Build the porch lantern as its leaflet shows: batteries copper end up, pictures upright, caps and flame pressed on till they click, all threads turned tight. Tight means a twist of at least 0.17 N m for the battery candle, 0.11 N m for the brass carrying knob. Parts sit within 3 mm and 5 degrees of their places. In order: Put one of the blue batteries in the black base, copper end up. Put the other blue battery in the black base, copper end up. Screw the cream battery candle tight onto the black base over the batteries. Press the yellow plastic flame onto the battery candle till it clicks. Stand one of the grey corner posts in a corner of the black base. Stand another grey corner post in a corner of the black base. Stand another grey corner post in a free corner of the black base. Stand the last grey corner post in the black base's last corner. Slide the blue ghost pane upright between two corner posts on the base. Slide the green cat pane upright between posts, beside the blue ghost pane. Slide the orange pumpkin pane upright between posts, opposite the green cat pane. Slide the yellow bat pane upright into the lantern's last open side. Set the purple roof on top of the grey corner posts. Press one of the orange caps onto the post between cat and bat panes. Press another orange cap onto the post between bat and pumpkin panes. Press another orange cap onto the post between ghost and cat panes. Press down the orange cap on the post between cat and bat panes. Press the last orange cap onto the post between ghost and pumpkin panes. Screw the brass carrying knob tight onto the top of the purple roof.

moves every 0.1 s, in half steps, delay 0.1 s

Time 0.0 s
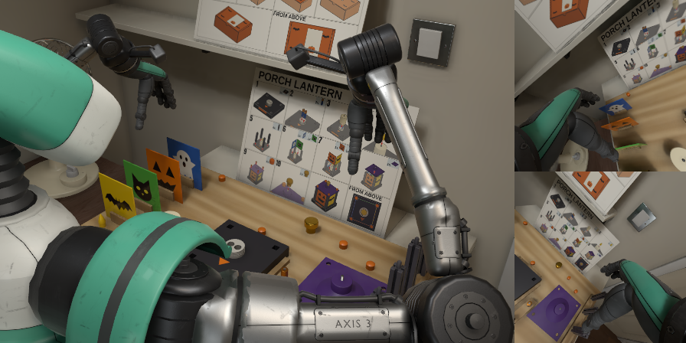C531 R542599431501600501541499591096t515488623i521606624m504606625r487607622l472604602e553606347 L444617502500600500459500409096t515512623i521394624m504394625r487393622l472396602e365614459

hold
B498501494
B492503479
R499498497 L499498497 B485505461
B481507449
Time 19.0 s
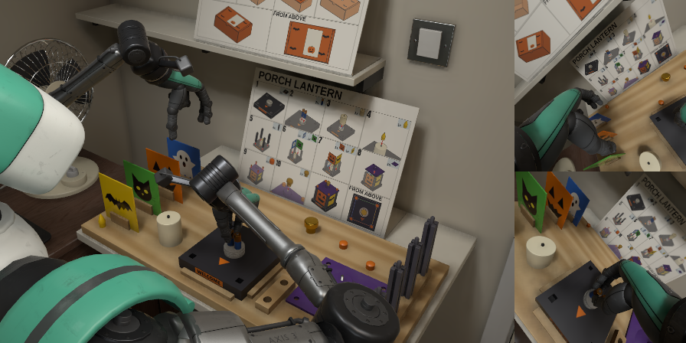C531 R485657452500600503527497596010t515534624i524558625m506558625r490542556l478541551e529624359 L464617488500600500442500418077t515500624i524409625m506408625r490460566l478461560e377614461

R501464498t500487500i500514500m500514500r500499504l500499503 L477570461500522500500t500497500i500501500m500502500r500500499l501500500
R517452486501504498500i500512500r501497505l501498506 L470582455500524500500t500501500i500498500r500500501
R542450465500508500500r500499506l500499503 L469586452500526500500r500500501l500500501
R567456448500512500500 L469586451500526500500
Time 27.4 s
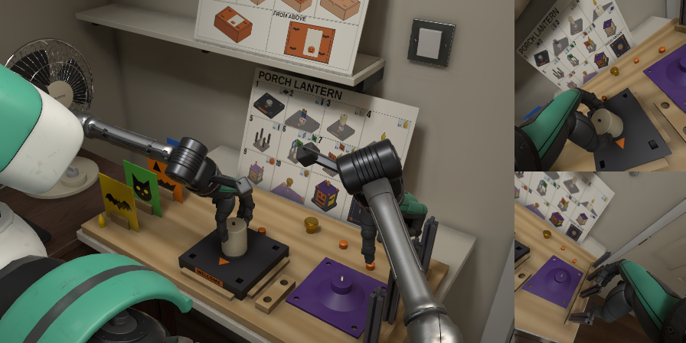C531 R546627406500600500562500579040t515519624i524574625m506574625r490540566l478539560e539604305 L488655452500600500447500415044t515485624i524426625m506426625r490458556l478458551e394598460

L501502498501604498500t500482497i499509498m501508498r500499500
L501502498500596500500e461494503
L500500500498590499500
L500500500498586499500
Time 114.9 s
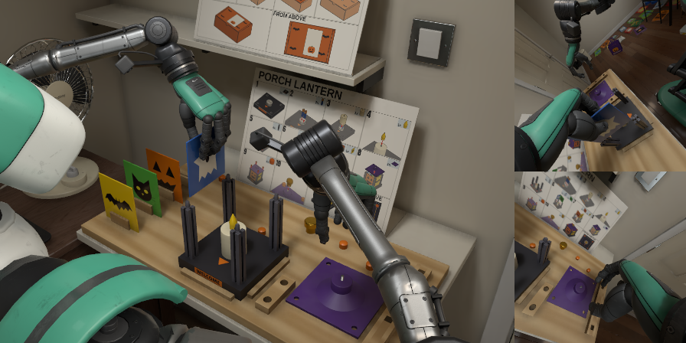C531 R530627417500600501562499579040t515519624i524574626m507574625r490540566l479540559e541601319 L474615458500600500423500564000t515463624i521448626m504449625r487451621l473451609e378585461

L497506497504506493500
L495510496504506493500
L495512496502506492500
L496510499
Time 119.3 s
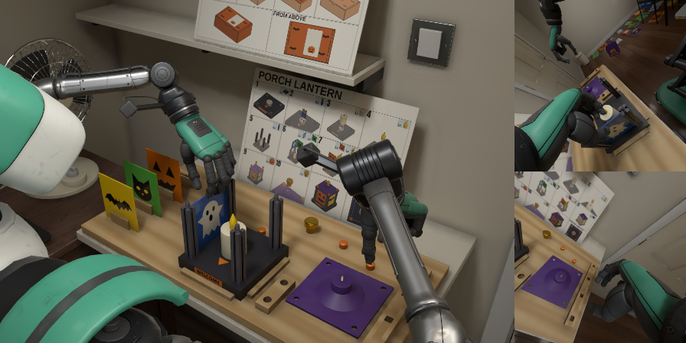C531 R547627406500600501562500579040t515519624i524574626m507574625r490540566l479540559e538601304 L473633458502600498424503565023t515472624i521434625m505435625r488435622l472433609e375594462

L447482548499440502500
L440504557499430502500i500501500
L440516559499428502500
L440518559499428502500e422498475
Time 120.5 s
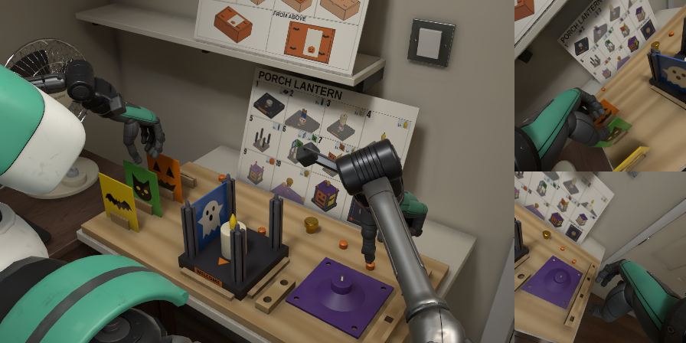C531 R547627406500600501562499579040t515519624i524574626m507574625r490540566l479540559e539601304 L437638493501600500430501429022t515472625i521434625m504434625r487433622l472432609e338593450

L490520512
L497508503499496502500
hold
hold
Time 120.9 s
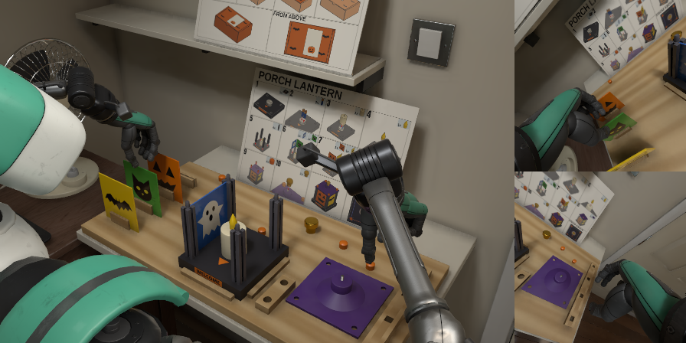C531 R547627406500600501562500579040t515519624i524574626m507574625r490540566l479540559e539601304 L435641495500600500437500422022t515472625i521434625m504434625r487433622l472432609e338594450

L500516500t500497500i500502500m500502500r500503500l500503500
R500500500 L500536500t500494500i500504500m500504500r500505500l500505500
L500550500m500504500r500505500l500505500
L500554500t500495500i500504500m499505500r500505500l500506500
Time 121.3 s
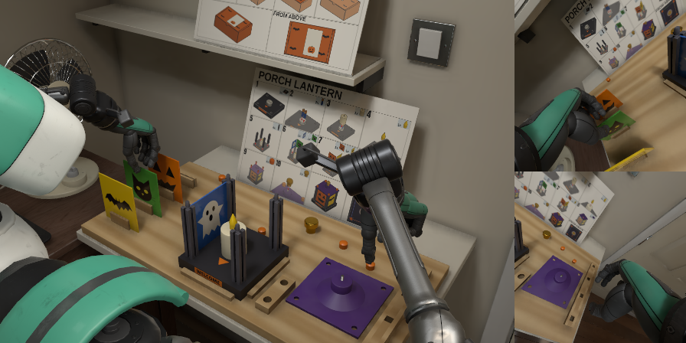C531 R547627406500600501562499579040t515519624i524574626m507574625r490540566l479540559e539601304 L435645495499600500437499422018t515469625i521436625m505436625r487436622l472434609e338595450

L498552499t500495500i500504500m499505500r500505500l500506500
L499540497t500495500i500504500m500505500r500505500l500506500e502502501
L500522500t500495500i500504500m500505500r500505500l500506500
Lt500495500i500504500m500505500r500505500l500505500
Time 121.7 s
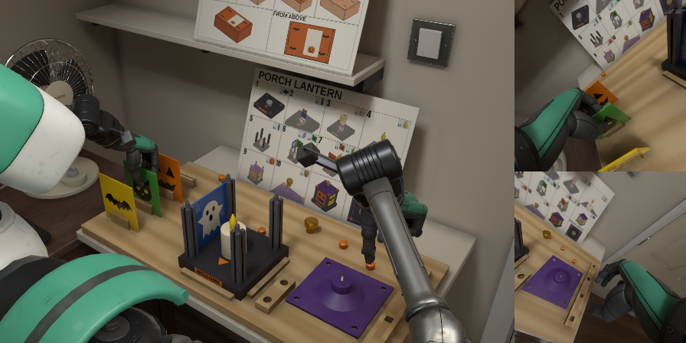C531 R547627406500600501562500579040t515519624i524574626m507574625r490540566l479540559e538600304 L435656495499600500437499422005t515462625i521442625m504443625r487443622l472443610e338597450

Lt500495500i500505500m500505500r500505500
Lt500499500i500505500m501500500
Lt500497499i500503500m500501500r500503500l500501500
Lt500492497i499501499m500502499r500502499l500503500
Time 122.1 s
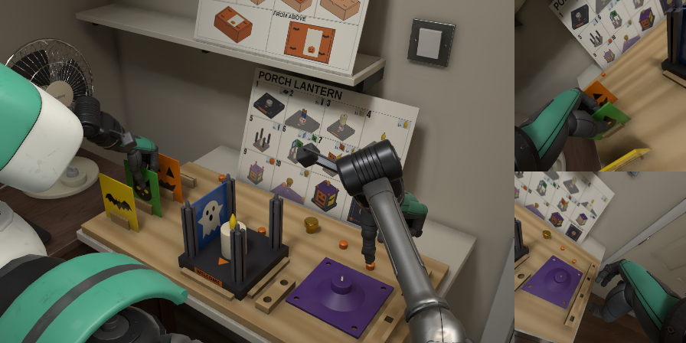C531 R547627406500600500562500579040t515519624i524574626m507574625r490540566l479540559e538600303 L435656495500600500437500422001t515461626i521446626m504446626r487448622l472447609e338596451

Lt501489496i499502498m500503499
L498496499r501502499
L500478500i500503499
L502452501
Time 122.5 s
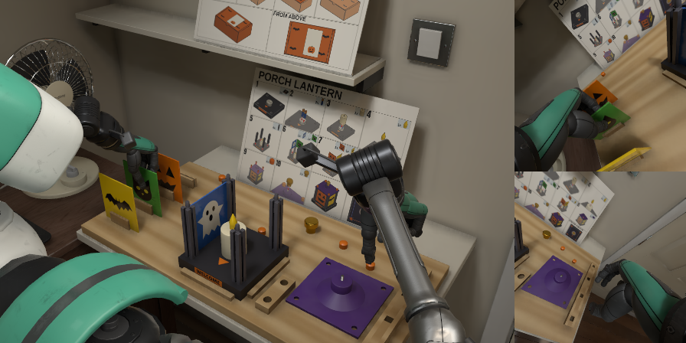C531 R547627406500600501562500579040t515519624i524574626m507574625r490540566l479540559e538600303 L434656495499600500437499422000t515460625i521445625m504446626r487448622l472449610e338596450

L505424497t500491497
L513406492
L531402482
Re501500498 L548410475e540462519
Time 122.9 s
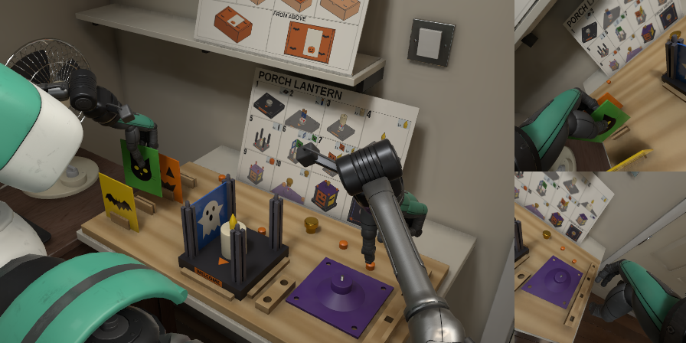C531 R547627406500600501562500579040t515519624i524574626m507574625r490540566l479540559e538600303 L436642495500600500437500422000t515460625i521445626m504447626r488449622l472449610e338594450

L565426468
L575438463
L583450457
L586458454e578460518
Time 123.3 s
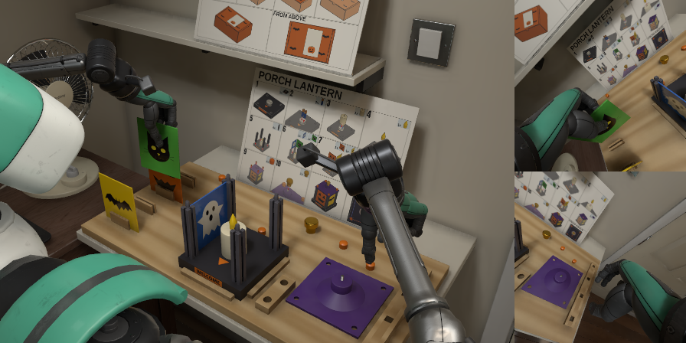C531 R547627406500600501562500579040t515519624i524574626m507574625r490540566l479540559e538600303 L448626488499600500437500422000t515460625i521444626m504447626r488449622l472449610e349586455

L588466452
L588468452
L590470453
L590470453
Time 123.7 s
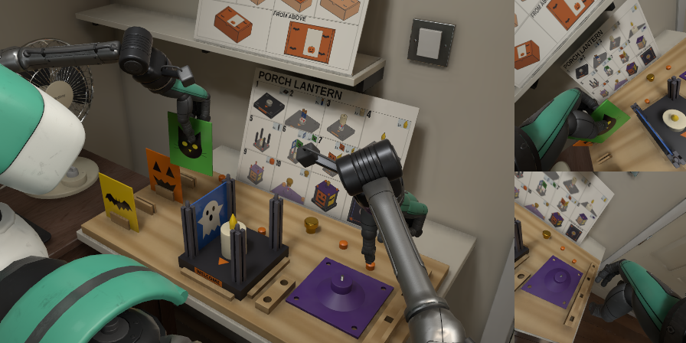C531 R547627406500600501562500579040t515519624i524574626m507574625r490540566l479540559e538600304 L467618479499600500437499422000t515460625i521444626m504447626r488449622l472449610e366579458

L590472453e591470491
L588472452e589470484
L588478452e588478480
L583488455t500492498i500505498e587486477
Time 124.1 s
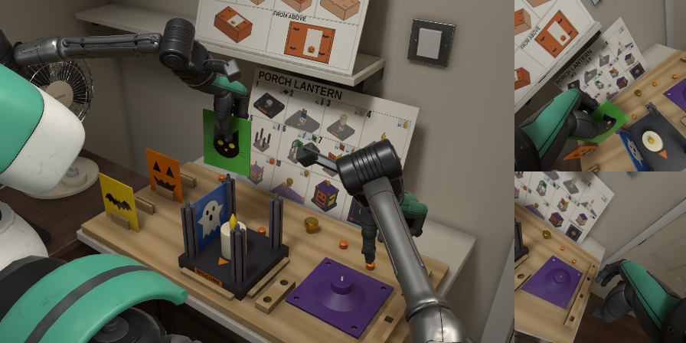C531 R547627406500600500562500579040t515519624i524574626m507574625r490540566l479540559e538600304 L489611467499600500437499422000t515460625i521444626m504447626r488449622l472449610e386573457

L555512471
L523534488
L501530498
hold
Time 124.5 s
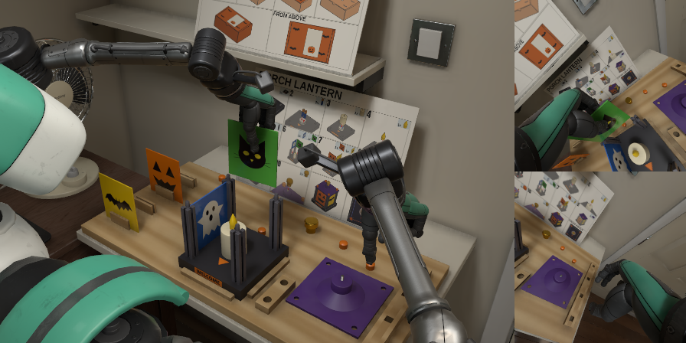C531 R547628406500600501562500579040t515519624i524574626m507574625r490540566l479540559e538600303 L499614462499600500437499422000t515460625i521445625m504447626r488449622l472449610e398572454

hold
L500498500500502500500
hold
hold
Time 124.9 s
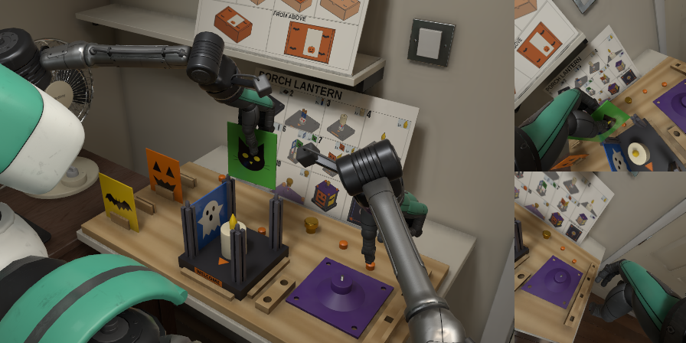C531 R547627406500600501562500579040t515519624i524574626m507574625r490540566l479540559e538600303 L499616462499600500437500423000t515460625i521445625m504447626r488449622l472449610e398573454

hold
hold
L498500499
hold
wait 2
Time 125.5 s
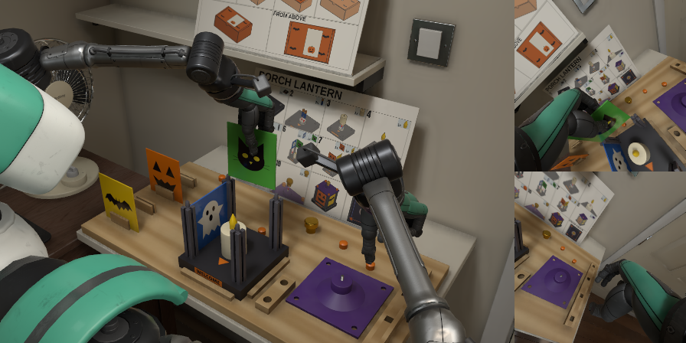C531 R547627406500600501562500579040t515519624i524574626m507574625r490540566l479540559e538600303 L498616462499600500436499423000t515460625i521445625m504447626r488449622l472449610e398573454

L497500501501502498500
L496502501499506496500
L496504501497508495500
L495504503497510495500
L496506501499510496500
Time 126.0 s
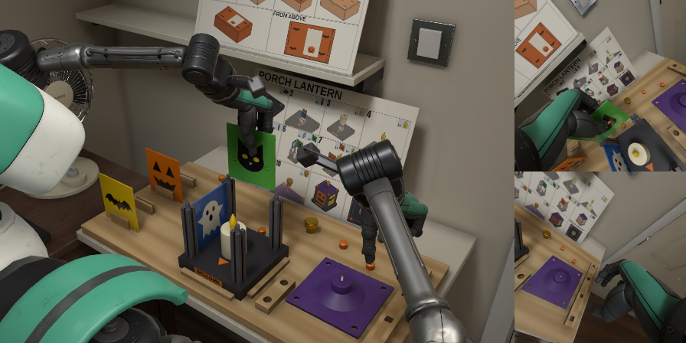C531 R547627406500600501562500579040t515519624i524574626m507574625r490540566l479540559e538600303 L498616463502600499434501425000t515460625i521445625m504447626r488449622l472449610e395574456

L496508501499508496500
L497508501
L500506500
L500506500
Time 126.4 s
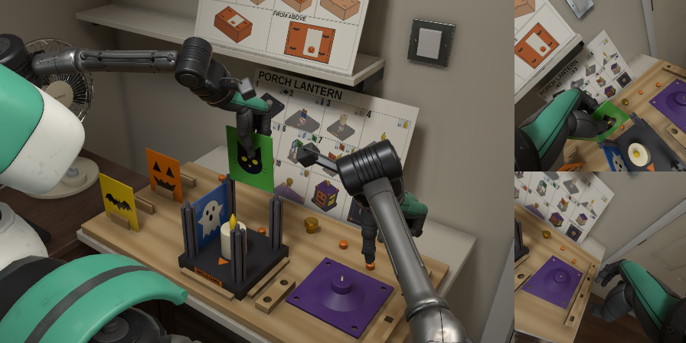C531 R547627406500600501562500579040t515519624i524574626m507574625r490540566l479540559e538600303 L497618463505600498430502429000t515460625i521445625m504447626r488449622l472449610e393576457

L498506499
L496506501
L495506503
L497506501502500501500
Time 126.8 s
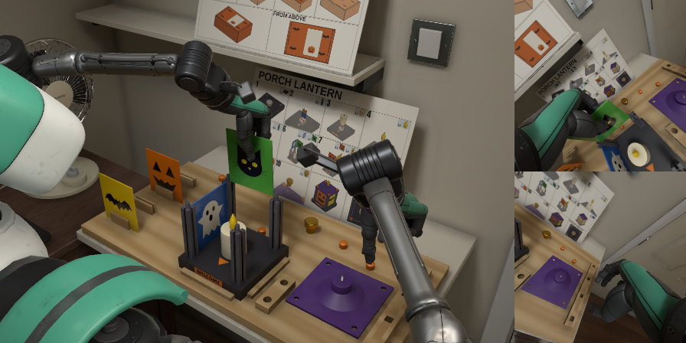C531 R547627406500600501562500579040t515519624i524574626m507574625r490540566l479540559e538600303 L497619463505600498430502429000t515460625i521445625m504447626r488449622l472449610e392577457

L503508499503500503500
L506508494505500506500
L509506492506500506500
hold
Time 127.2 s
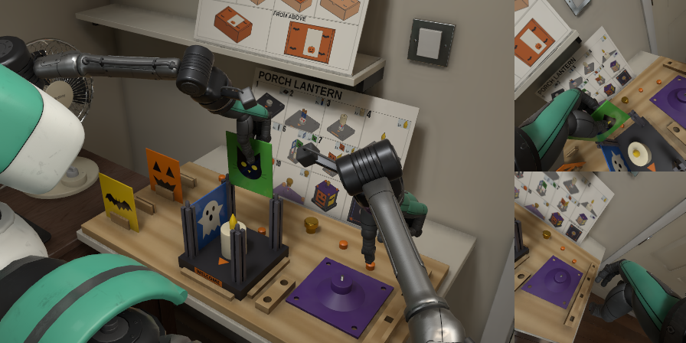C531 R547627406500600501562500579040t515519624i524574626m507574625r490540566l479540559e538600303 L497621463502600500430502429000t515460625i521445625m504447626r488449622l472449610e394577457

L501500498501500503500
hold
hold
L500516500
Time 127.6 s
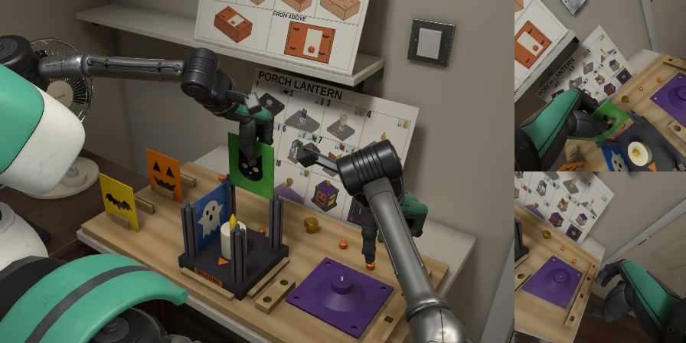C531 R547627406500600501562500579040t515519624i524574626m507574625r490540566l479540559e538600303 L498622462500600502430502429000t515460625i521445625m504447626r488449622l472449610e395576456

L501538498e497508503
L500560500e501514504
L500570500
L500576500
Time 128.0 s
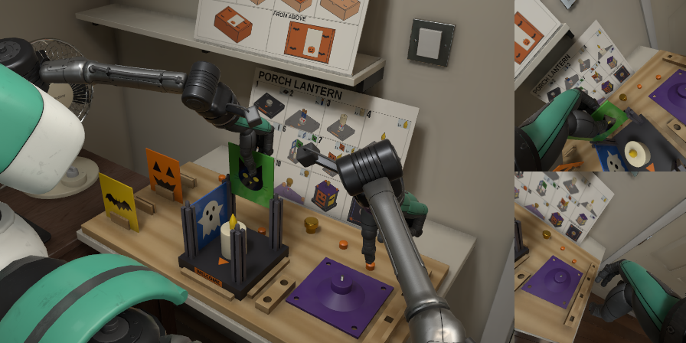C531 R547627406500600501562499579040t515519624i524574626m507574625r490540566l479540559e538600303 L498629462500600502430502429000t515460625i521445625m504447626r488449622l472449610e395578457

L500574500
L498564499
L498548499
L500534500
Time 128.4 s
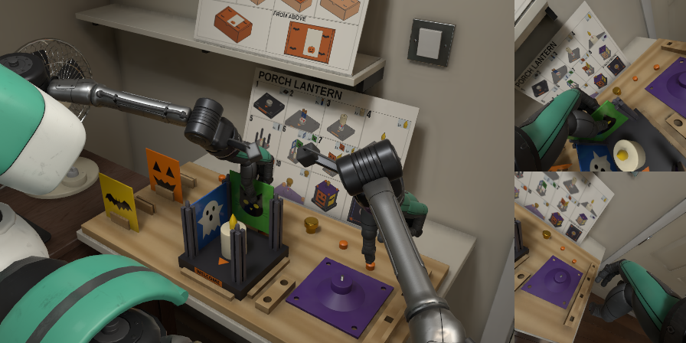C531 R547627406500600501562500579040t515519624i524574626m507574625r490540566l479540559e538600304 L498644462500600502430501429000t515460625i521445625m504447626r488449622l472449610e396585459

L500524500
L500512500e503498499
Lt499492497
hold
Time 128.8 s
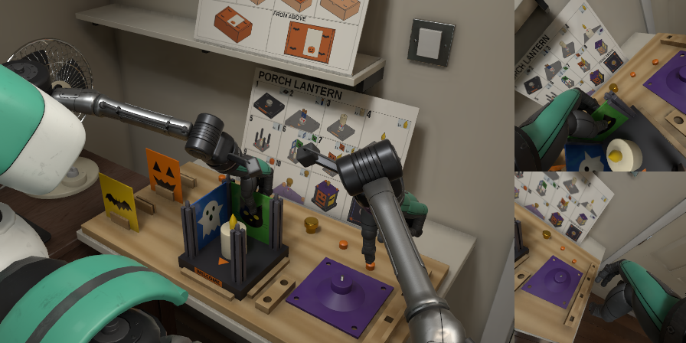C531 R547627406500600501562500579040t515519624i524574626m507574625r490540566l479540559e538600303 L498650462500600502430502429000t515460625i521445625m504447626r488449622l472449610e397587459

hold
Lt499494498i500504499r499500500
Lt500498500i500501500m500501500r499500500
Lt500501500i500499500m500499500r500499500l500499500
Lt500501500i500499500m500498500l500498500
Lt500502500i500498500m500498500r501498500l500497500
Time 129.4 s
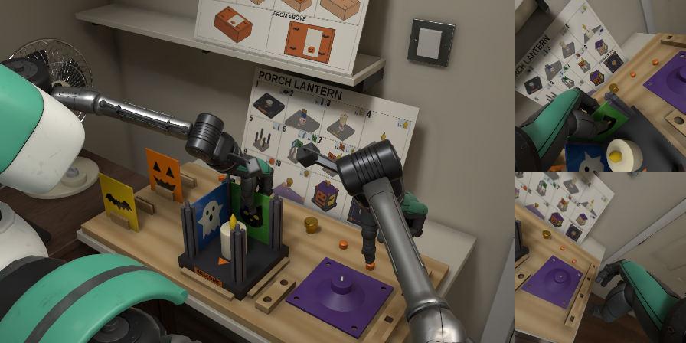C531 R547627406500600501562500579040t515519624i524574626m507574625r490540566l479540559e538600303 L498650462500600502430502429001t516461625i522444626m504446626r487449622l472449610e397587459

L500494500t500502500i500497500m500497500r500497500l500497500
L498474499t500506500i500494500m500494500r500492500l500495500
L498448499t500510500i500490500m500490500r500489500l500488500
L500420500i500493500l500490500
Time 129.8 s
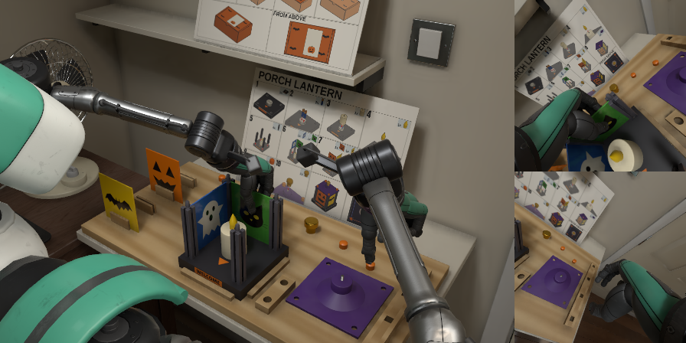C531 R547627406500600501562500579040t515519624i524574626m507574625r490540566l479540559e538600303 L498648462500600502430502429007t516464625i522440626m504442626r488445622l472445609e397586459

L497406503i500497500r500493500
Re500498500 L471424524t500502500l500494500e469468499
L445456550499498502500t500501500l500496500e439480506
L427488565499496502500
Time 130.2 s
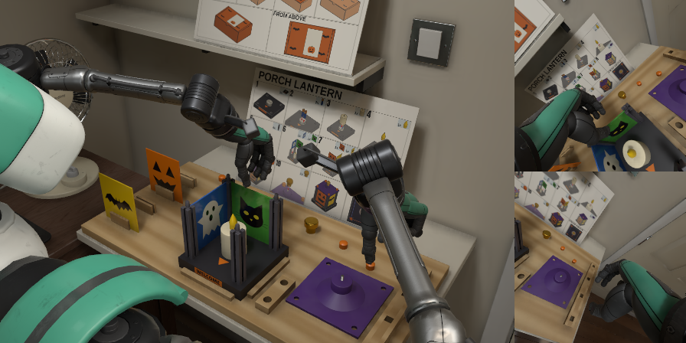C531 R547627406500600501562500579040t515519624i524574626m507574625r490540566l479540559e538600303 L497632463500600502430502429022t515472625i522434626m504434626r488435622l472435609e393580458

L419508571497496501500t500500499
L418518573498496499500
L418518573500496500500e423520505
L419518571499496502500e429514499
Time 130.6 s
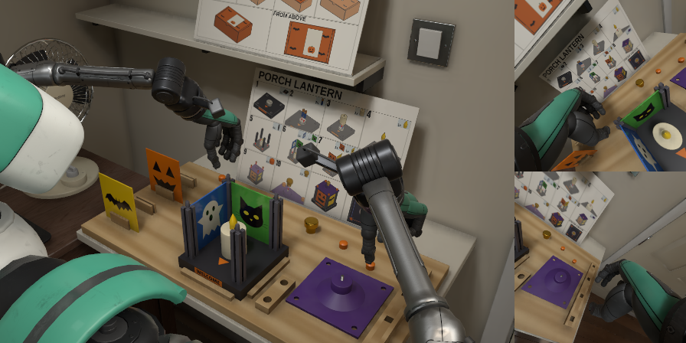C531 R547627406500600501562500579040t515519624i524574626m507574625r490540566l479540559e538600303 L479631479500600501432501427022t516472624i522434626m504434626r488434622l472432610e377582460

L418514573499494502500e432512495
L418516573
L418518573498496499500
L420516573498496499500
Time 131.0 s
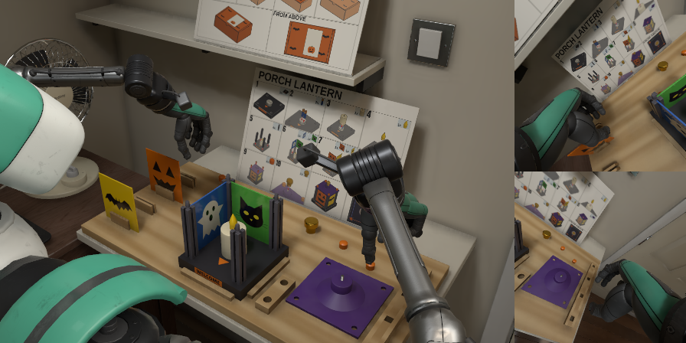C531 R547627406500600501562500579040t515519624i524574626m507574625r490540566l479540559e538600303 L464634492499600501434500425023t516472624i522434626m504434626r488434622l472432610e362586459

L424516568500494500500
L442524551
L463526530499498502500
L483518514
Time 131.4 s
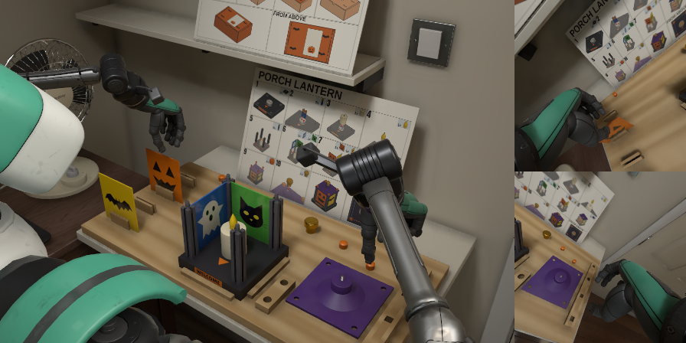C531 R546627406500600501562499579040t515519624i524574626m507574625r490540566l479540559e538600303 L447639508500600500437500423023t516472624i522434626m504434626r488434622l472432610e352591457

hold
L500500500
hold
hold
hold
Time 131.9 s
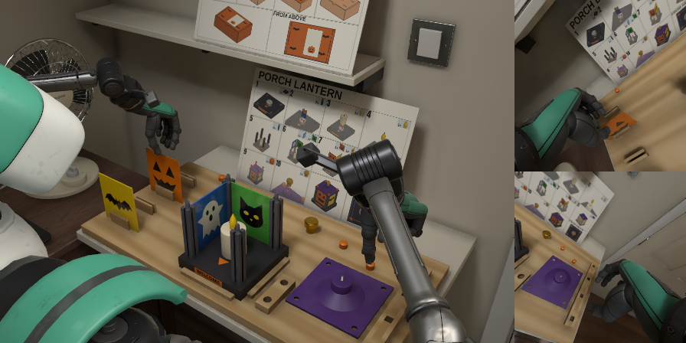C531 R547627406500600501562500579040t515519624i524574626m507574625r490540566l479540559e538600303 L444642510499600500437499422023t516472624i522434626m504434626r488434622l472432610e351592457

hold
L503500499
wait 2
L500498500
Le502494501
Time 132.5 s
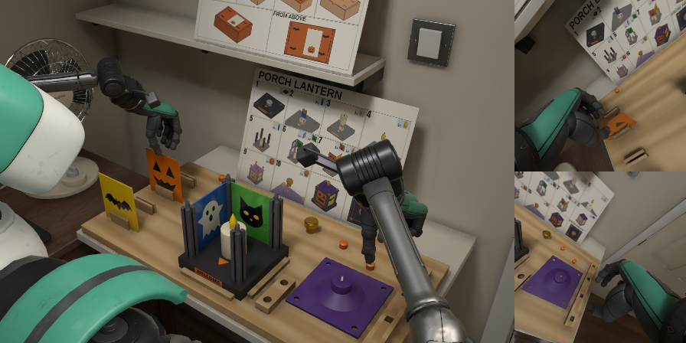C531 R547627406500600501562500579040t515519624i524574626m507574625r490540566l479540559e538600303 L445642510499600500437499422023t516472624i522434626m504434626r488434622l472432610e351592457

hold
hold
L500516500t499496500i499506499m500506499r500505500l500506500
L500536500i499506499
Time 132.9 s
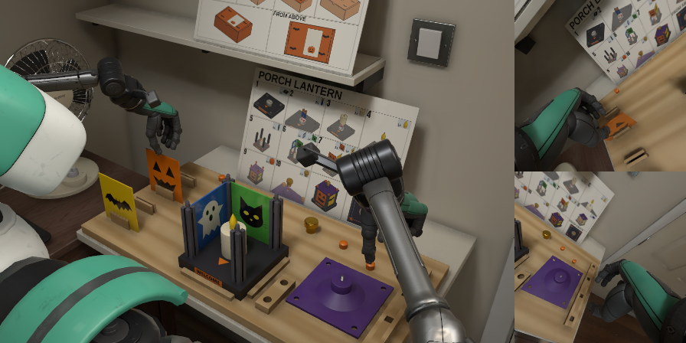C531 R547627406500600501562499579040t515519624i524574626m507574625r490540566l479540559e539600303 L445641510499600500437499422023t516472624i522434626m504434626r488434622l472432610e351591457

L498550499501500498500t500496500i500505500m500506500r500505500l500506500
L498554499t500496500i500503500m500505500r500505500l500506500
L499550502t500496500i500504500m500505500r500505500l500506500
L499538502t500496500i500504500m500505500r500506500l500506500
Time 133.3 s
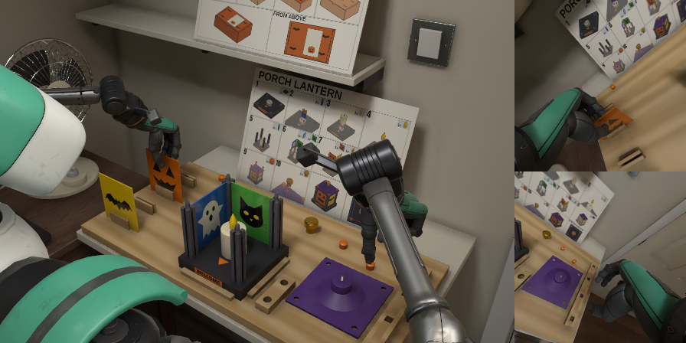C531 R547627406500600501562500579040t515519624i524574626m507574625r490540566l479540559e539600303 L445652510500600500437500422010t515467624i521441625m504442625r488441622l472441610e351594457

L500522500t500496500i500504500m500505500r500506500l500505500
Lt500496500i500504500m500505500r500506500
Lt500496500i500505500
Lt500501500i500505500m500501500
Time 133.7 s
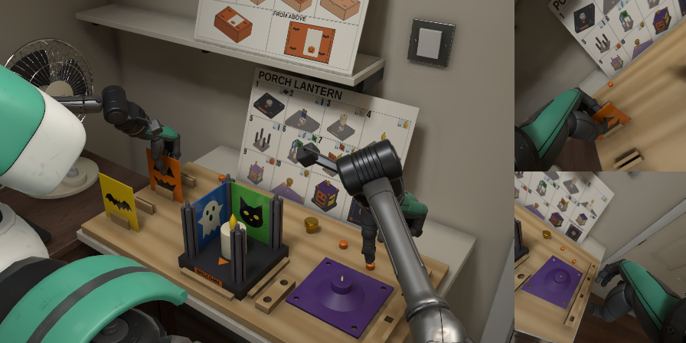C531 R547627406500600501562500579040t515519624i524574626m507574625r490540566l479540559e539600303 L445656510500600500437500422001t515463625i521446625m504448626r487448622l472446610e352596457

Lt500496498i500501499m500501499r500503500l500503500
Lt501492497i500501498m500502498
Li500500499m500502499
L500496500t501492498i500502499r500503499l501502499
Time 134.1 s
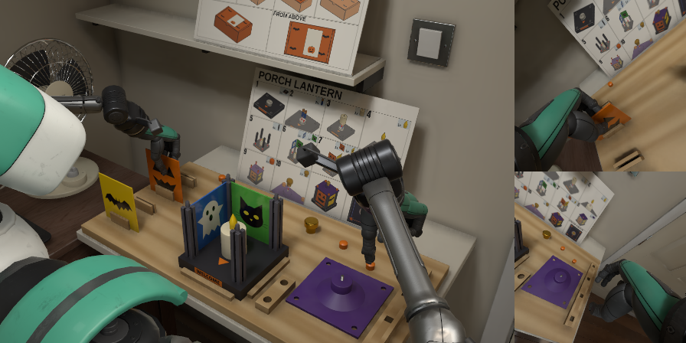C531 R547627406500600501562500579040t515519624i524574626m507574625r490540566l479540559e539600303 L445656510500600500437500422000t515462624i521447625m504448625r487450623l472449610e352596457

L500476500m500503499e499484497
L501448498
L502418492r501504498
L505404485
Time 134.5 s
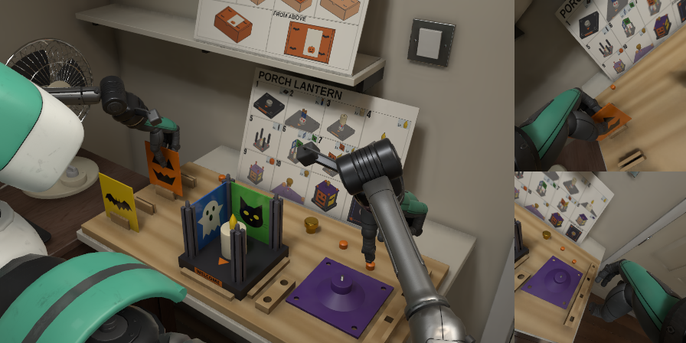C531 R547627406500600501562500579040t515519624i524574626m507574625r490540566l479540559e538599303 L445649510500600500437500422000t515462624i521447625m504449625r487451622l473451609e351593457

L516398469t500493498r501501499
L526406452
L536422432e517466499
L540438418i499504499r500499500e521464500
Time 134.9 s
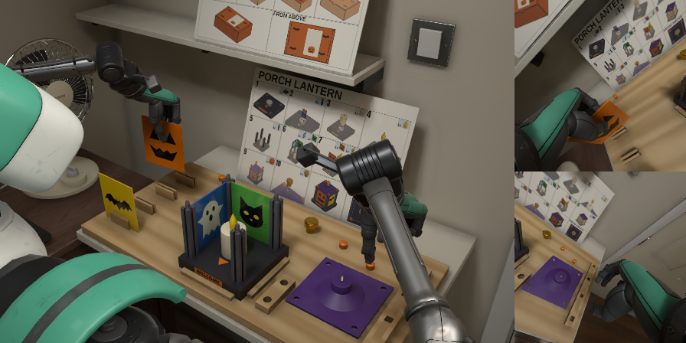C531 R547627406500600500562500579040t515519624i524574626m507574625r490540566l479540559e538599303 L449629502500600500437500422000t516462624i521446625m504449625r488452621l473451609e352588456

L545452411
L548462408
L547474406
L547478404
